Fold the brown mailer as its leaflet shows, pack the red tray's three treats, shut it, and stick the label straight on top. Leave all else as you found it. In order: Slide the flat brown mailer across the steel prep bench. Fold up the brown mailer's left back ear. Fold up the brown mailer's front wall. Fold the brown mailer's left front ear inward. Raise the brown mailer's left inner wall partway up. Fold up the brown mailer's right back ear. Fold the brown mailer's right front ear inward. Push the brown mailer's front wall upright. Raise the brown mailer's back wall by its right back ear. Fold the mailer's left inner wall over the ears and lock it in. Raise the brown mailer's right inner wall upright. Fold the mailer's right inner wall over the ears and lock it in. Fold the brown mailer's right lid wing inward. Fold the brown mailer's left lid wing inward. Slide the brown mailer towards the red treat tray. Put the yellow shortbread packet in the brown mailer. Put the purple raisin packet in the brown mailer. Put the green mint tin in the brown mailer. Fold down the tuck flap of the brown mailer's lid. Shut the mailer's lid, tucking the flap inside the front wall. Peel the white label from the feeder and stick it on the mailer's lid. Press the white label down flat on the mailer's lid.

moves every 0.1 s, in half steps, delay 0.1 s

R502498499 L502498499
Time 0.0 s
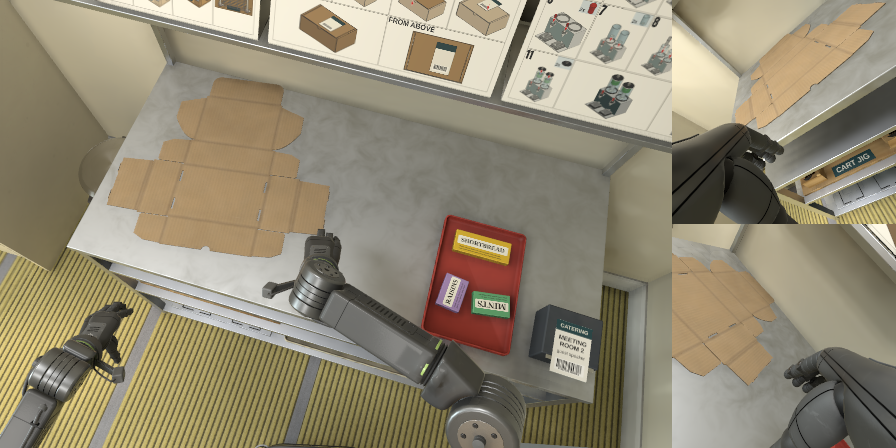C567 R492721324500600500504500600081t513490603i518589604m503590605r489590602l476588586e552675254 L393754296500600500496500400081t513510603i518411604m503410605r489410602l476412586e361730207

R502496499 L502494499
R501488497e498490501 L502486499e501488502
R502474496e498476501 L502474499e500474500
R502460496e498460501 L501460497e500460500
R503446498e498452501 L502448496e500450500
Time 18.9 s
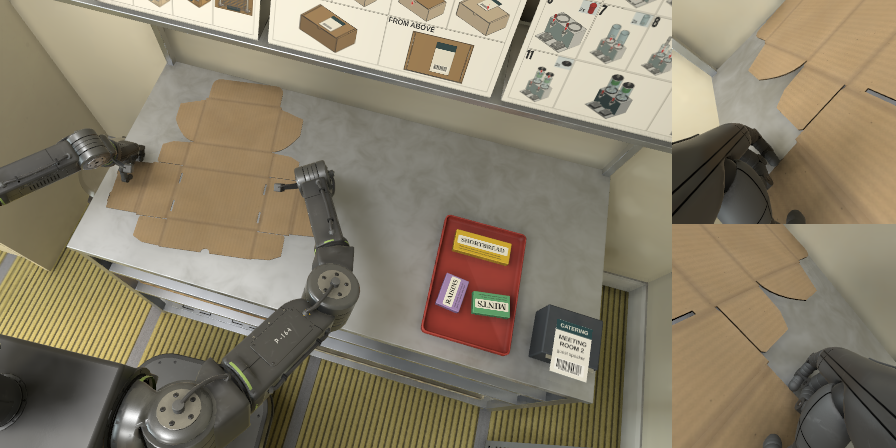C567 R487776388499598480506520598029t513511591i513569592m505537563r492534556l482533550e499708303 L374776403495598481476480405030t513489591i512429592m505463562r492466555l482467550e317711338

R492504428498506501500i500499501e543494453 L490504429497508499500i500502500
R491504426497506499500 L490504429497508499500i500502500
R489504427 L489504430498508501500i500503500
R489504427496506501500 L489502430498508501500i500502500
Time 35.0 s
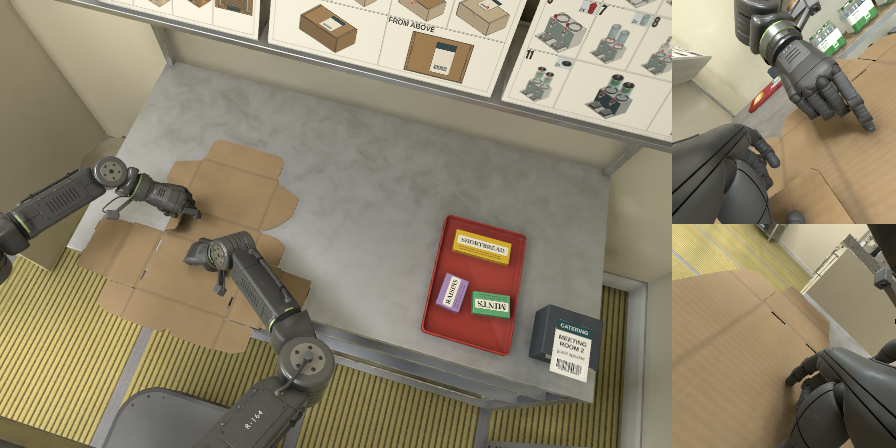C567 R427774338500600500405500531048t513498604i513582604m505537563r492534556l482533550e488712274 L413766368528596496406529516029t513490591i513433592m505463562r492466555l482467550e337713320

L419448516498474482500t500499500e395490485
Rt498505500i499501500 L429420502499470488500e379468483
L447416490498474494500
L468438488498482497500
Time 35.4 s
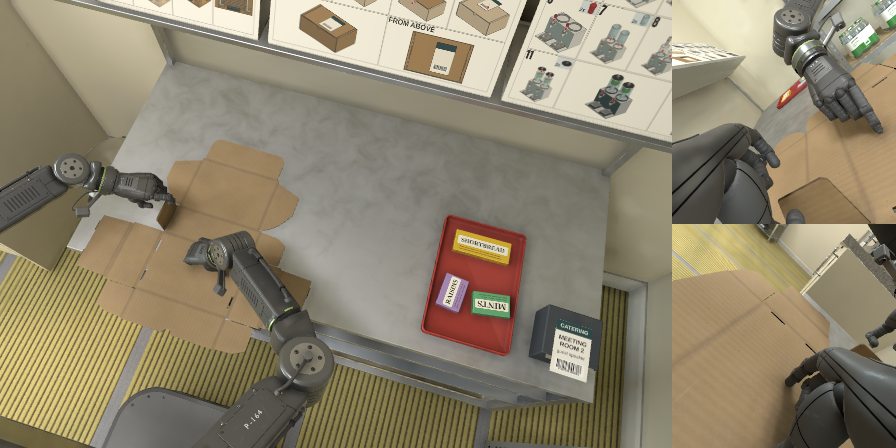C567 R427774339500600500405500531048t513498604i513581604m505537563r492534556l482533550e488712274 L400756371537593500407537502028t513489591i513433592m505463562r492466555l482467550e320711318

Rt498506501 L485470493499492498500
L496492498
Rt498507501i499500500
hold
hold
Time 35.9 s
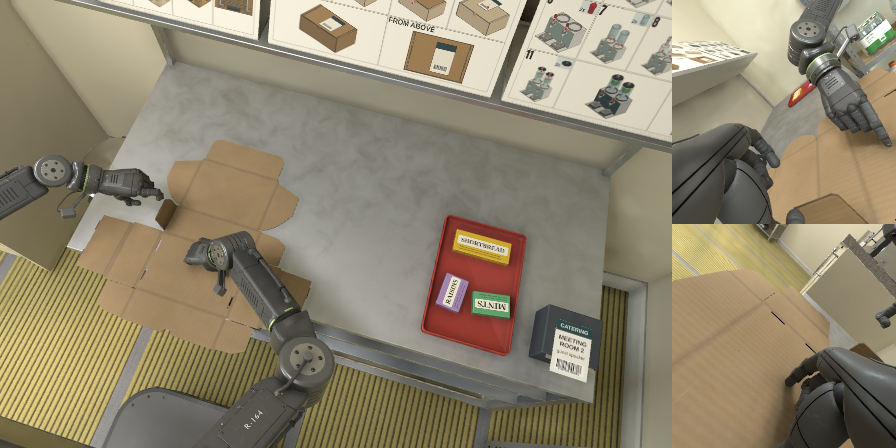C567 R427774339500600500405500531048t513498604i513581604m505537563r492534556l482533550e488712274 L397751369537593502407537496028t513489591i513433592m505463562r492466555l482467550e311708316

Rt499508500
Rt499508501
L502502499
Rt499509501
hold
Ri499499501
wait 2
Ri499499500 L495508457500486500500
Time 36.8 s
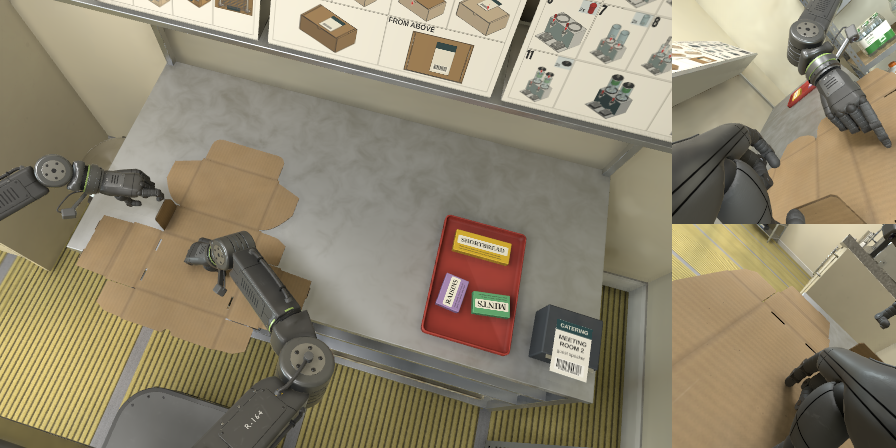C567 R427774339500600500405500531048t513499604i513581605m505537563r492534556l482533550e488712273 L398751369537593502407537496028t513489591i513433592m505463562r492466555l482467550e311708316

L493514415500474500500
L490518390502468499500
Rt499509501 L490514390501468497500
L493512398499470496500
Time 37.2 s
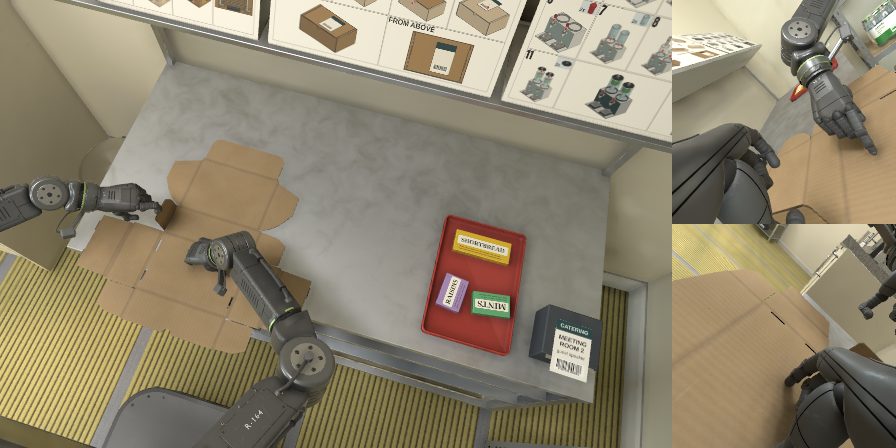C567 R427774339500600500405500531048t513499604i513581605m505537563r492534556l482533550e488712273 L397753360536593506408536486028t513489591i513433592m505463562r492466555l482467550e302706312

Rt499510500 L497512403498474494500
Ri499498499 L498510405498478494500
L498510409499478496500
Ri499498500 L495512404501472497500
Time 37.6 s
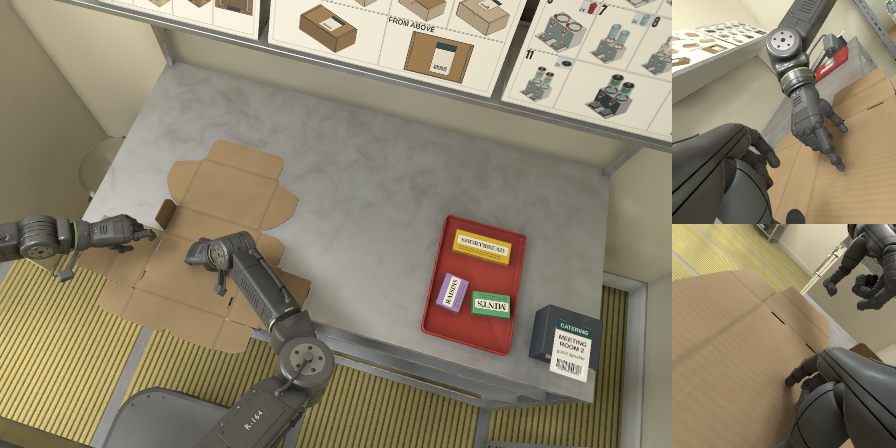C567 R427774339500600500405500531048t513499604i513582605m505537563r492534556l482533550e488712274 L396755343536592512412538472028t513489591i513433592m505463562r492466555l482467550e293703306

L492516392501466497500
Ri499497501 L491522377502460496500
L491528370502456496500
L494544378503462498500
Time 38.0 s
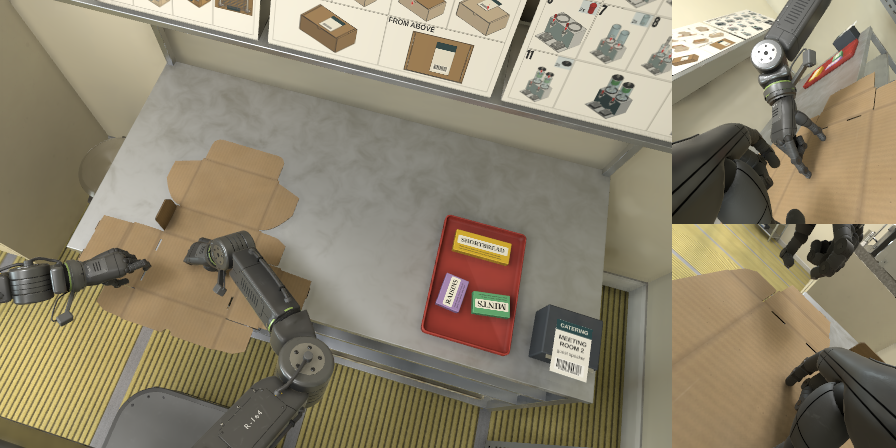C567 R427774339500600500405501531047t513499604i513582604m505537563r492534556l482533550e488712274 L395758326535592518418539458028t513489591i513433592m505463562r492466555l482467550e288717293

Ri499496501 L500568393502474499500
L505588419
L506598448
L508586480
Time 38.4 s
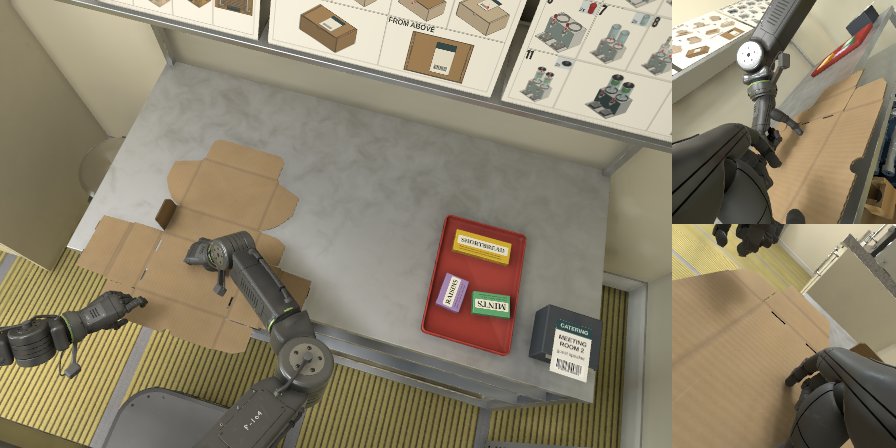C567 R427774339500600500405500531047t513500604i512582604m505537563r492534556l482533550e488712274 L394767308533591524427541445028t513489591i513433592m505463562r492466555l482467550e288732275

L510566510
L514542534
Ri500496501 L516520552e523506533
L514508549e518500536
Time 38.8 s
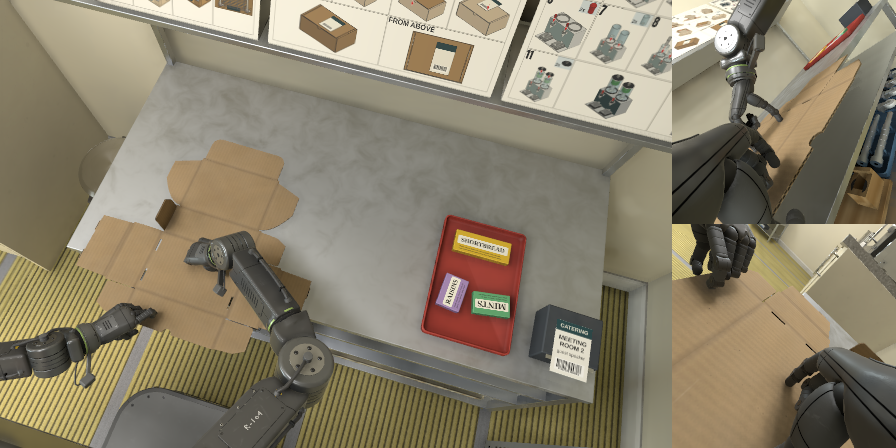C567 R427774339500600500405500531046t513500604i512581604m505537563r492534556l482533550e488712274 L396779307532591525427541445028t513489591i513433592m505463562r492466555l482467550e291737270

Le511498527
R501516497i499495501 L503500515
Lt499500500
Li500499500
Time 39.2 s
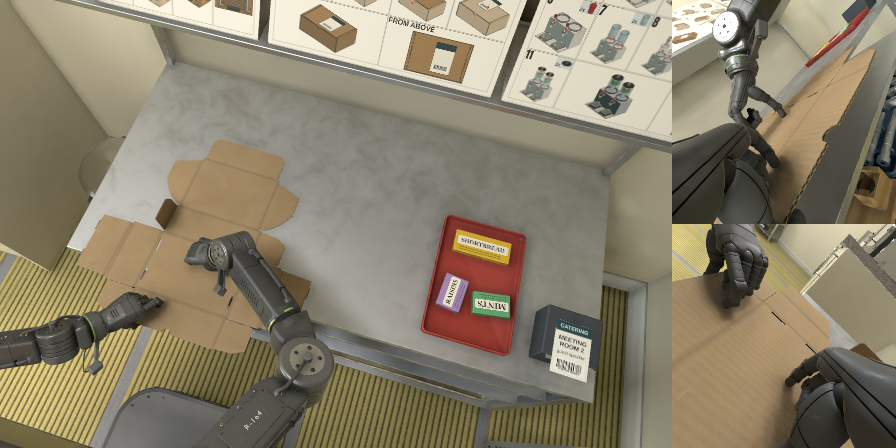C567 R427774339500600500405500531046t513500604i512581605m505537563r492534556l482533550e488712274 L397780313532591524427541445029t514489591i513433591m505463562r492466555l482467550e294737275

L502500503
L502496503t498499500
Ri501495501 L502478503498500501500
L503458505497500502500
L505444511496500505500t498499499
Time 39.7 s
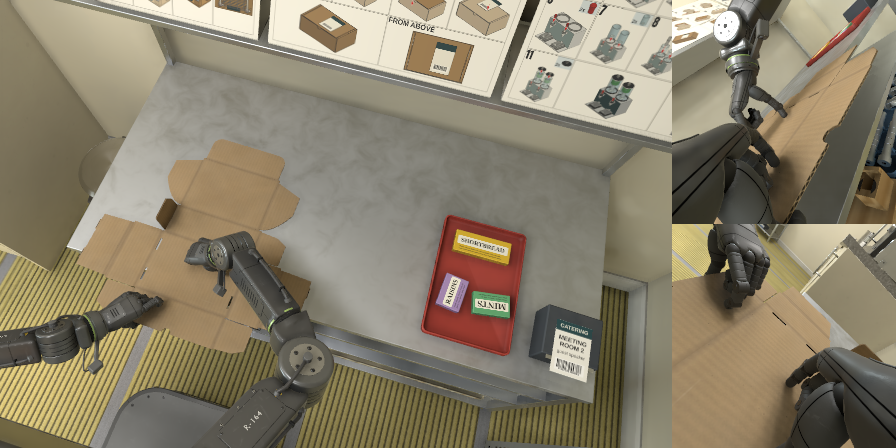C567 R427774339500600500405500531046t512501604i511581605m505537563r492534556l482533550e488712274 L398779313532591525427540445029t514490591i513432591m505463562r492466555l482467550e294736275

Ri502495500 L507438517496500505500
L510438525495500506500
L513442533496502508500t498498499
Rt500507501i503494501 L517448542496502508500
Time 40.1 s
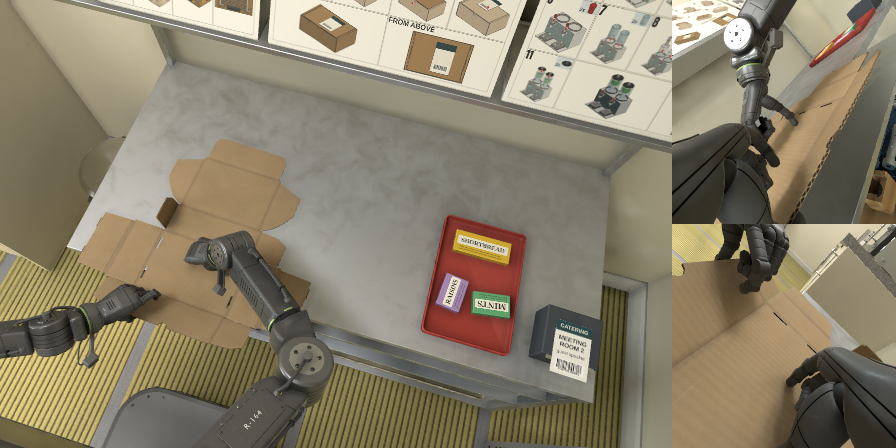C567 R427774339501600500405501532046t512501604i511582604m505537563r492534556l482533550e488712274 L398770315530593523427538443030t513490591i513432591m505463562r492466555l482467550e294734281

L517454549496500508500
Ri503493502 L517464556495498506500t498497499
L517476561495492506500e531486549
L517486564495486506500
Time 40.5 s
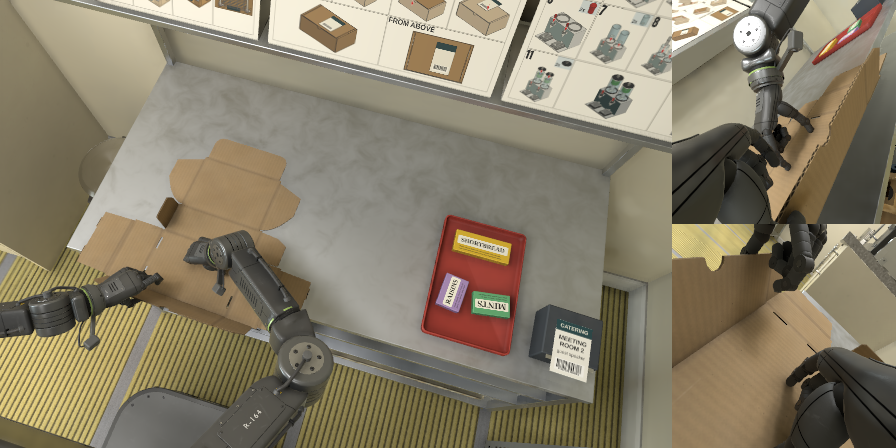C567 R427774339501600500405501532046t513501604i512582604m505537563r492534556l482533550e488712274 L400763322526594520425533442029t513490591i513432591m505463562r492466555l482467550e297731289

L515496565495478506500
L512508564495470506500t498498498
Ri503493502 L510516564496464505500t497498498
Ri503492502 L506522554498466504500
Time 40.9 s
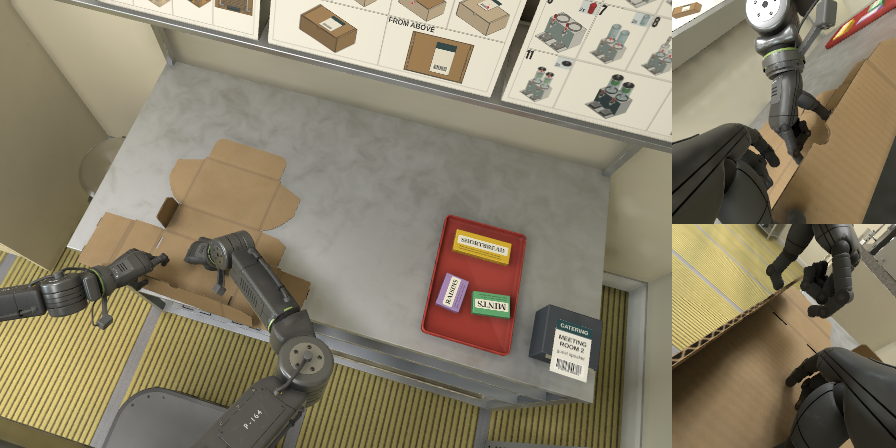C567 R427774339501600500405501532046t513501604i512582604m505537563r492534556l482533550e488712274 L403763332521596519431528434029t514489591i513432591m505463562r492466555l482467550e303731295

L505524543498472504500
Ri503492501 L502518528499482503500
hold
L500506507
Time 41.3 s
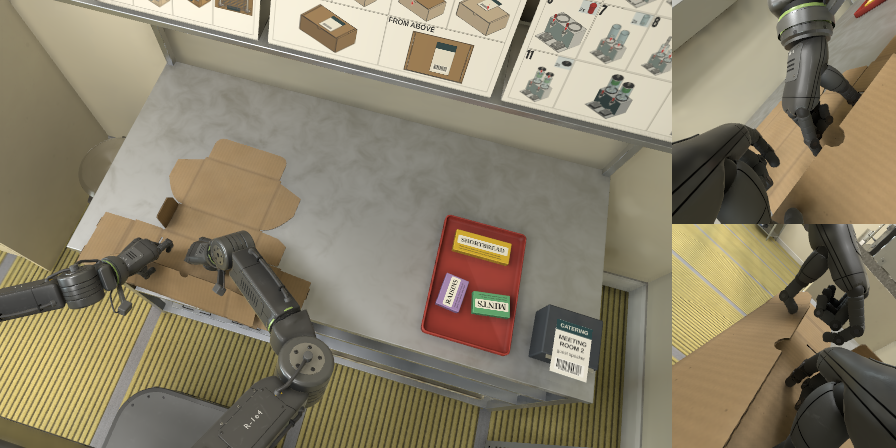C567 R427774339500600500405500532045t513501604i512581605m505537563r492534556l482533550e488712274 L404766340516597520442526423028t512488590i513432591m505463562r492466555l482467550e310735295

Rt500506501 Lt498500499
hold
hold
Lt498500500
hold
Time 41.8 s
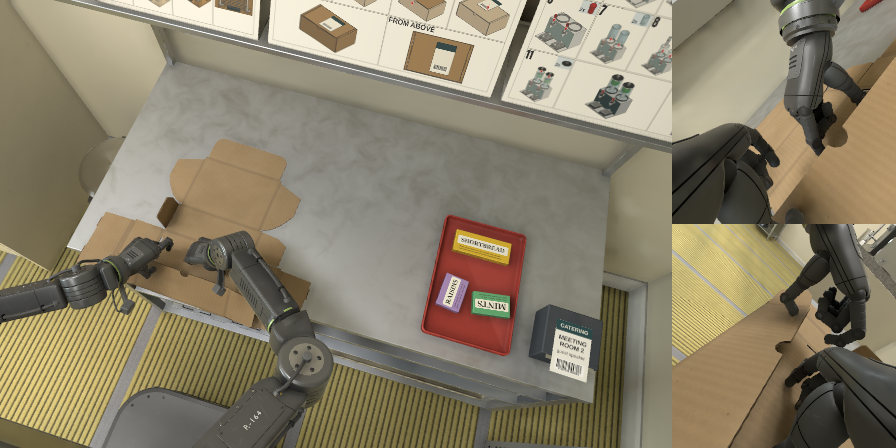C567 R427774339501600500405501532045t512501604i513581605m505537563r492534556l482533550e488712274 L404766340515597521443526422028t513489590i513432591m505463562r492466555l482467550e310736295

hold
Rt500505500 L500504500502504499500
L498494482502514499500
L497482463503528498500
L494476446504538495500
L492476435505542494500t500501500
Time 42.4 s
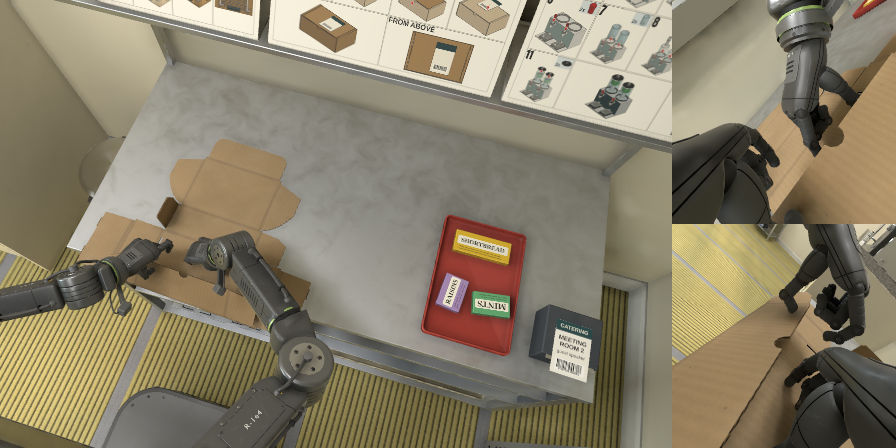C567 R427774339500600500405500532045t513501604i513581605m505537563r492534556l482533550e488712274 L404765338516596521439526425028t511488590i513432591m505463562r492466555l482467550e308734295

L486486430505536494500
L476496429505526494500t500503501i499498501
L447504451504510492500t500506503i499496503
L417510477503496493500e418458454
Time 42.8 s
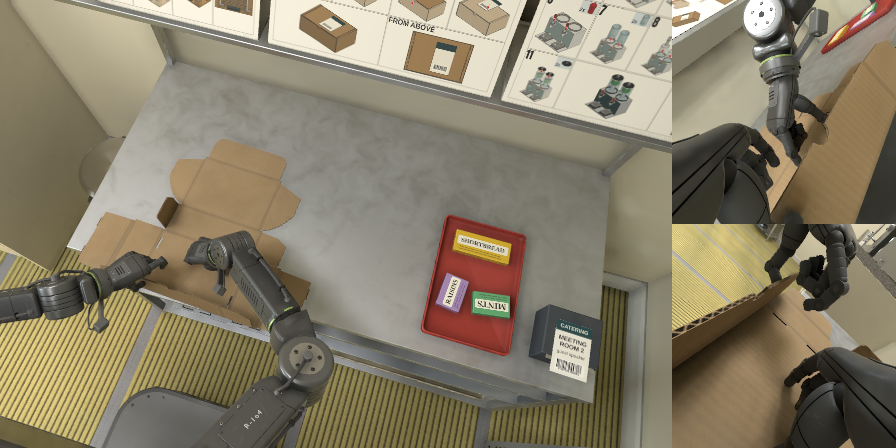C567 R427774339500600500405500532045t513501604i513580605m505537563r492534556l482533550e488712274 L401762328523595520427531439030t512490591i513431592m505463562r492466555l482467550e300730293

L393512503502486496500t502502502i500498501
Rt499506501 L389512515502482499500t501500500
L420508514t501499500
Ri501494501 L457504508
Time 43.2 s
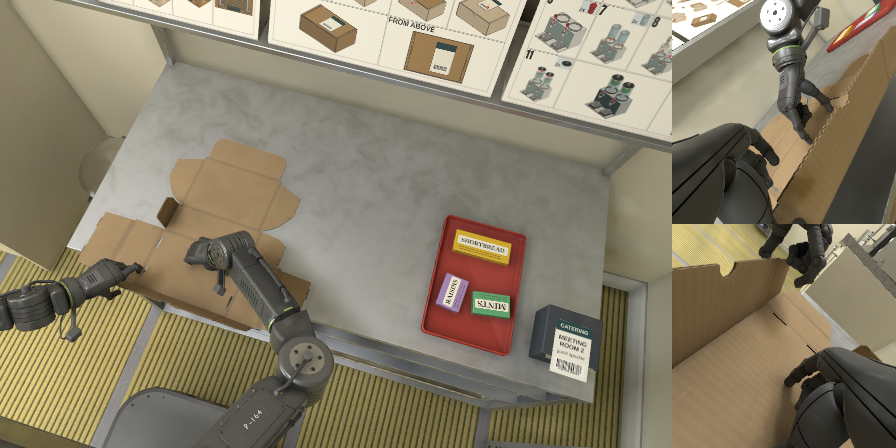C567 R427774339500600500405500532045t512501604i513580605m505537563r492534556l482533550e488712274 L386764326525594523430534437036t513494593i512428594m505463562r492466555l482467550e286723285

L485502503500498500500
hold
L500500500
hold
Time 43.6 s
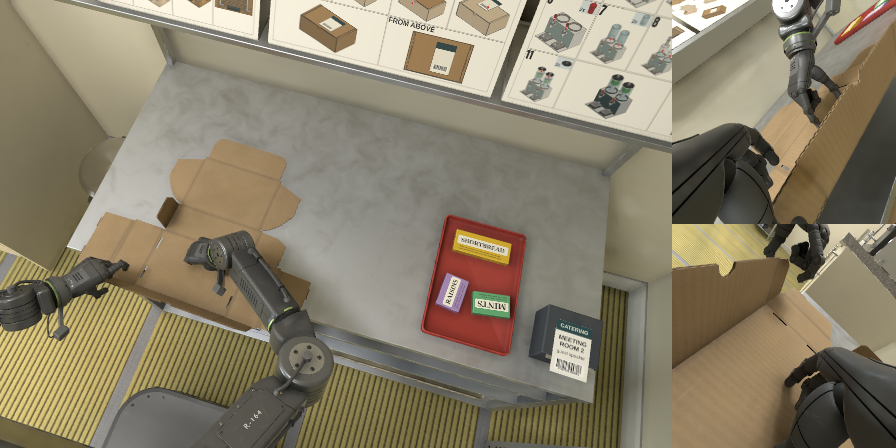C567 R427774339500600500405500532045t512501604i513580605m505537563r492534556l482533550e488712274 L381764328525594524432534435035t513493593i512428594m505463562r492466555l482467550e282719283

L520498494500504500500t500496498i500503499
L555498482500510500500t500493498i501506499m500500499r500500499
Ri502495501 L587496472500518500500t500498498i500502498m499500500r500500501
L607494466498522501500t500498500i500502500m499500500r499500500
L599490481499520503500t501490498i502510496m500500498r500500498l501500498
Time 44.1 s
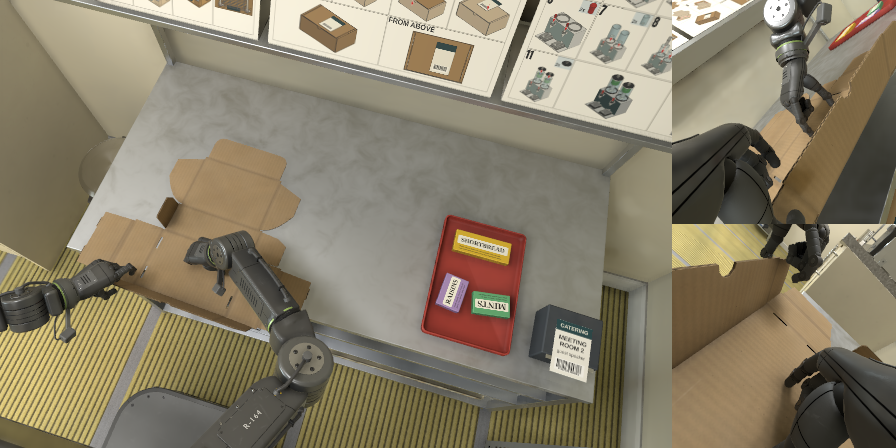C567 R427774339500600500405500532045t512501604i513580605m505537563r492534556l482533550e488712274 L387764325526594522430534438028t513489591i513432593m505463562r492466555l482467550e287724285

Ri501495501 L573486511496512505500t500501500i500500499m501500500r500499500l501500500
Rt499505500 L547486541496500505500t500503499r500500501
L529490560495488506500t499505500i499495501l500500501e545502542
L521502566493476505500t500502499e546510532
